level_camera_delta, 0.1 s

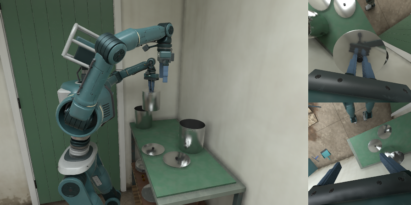R 45 151 886, 0 100 0, -10 0 100, 110. L -15 340 1457, 1 100 0, -83 1 55, 16. Base. Camera 1536, 1 30 95, 100 -2 0

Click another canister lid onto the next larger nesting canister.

R499500500500500500500 L499497500500500500485 B500500546
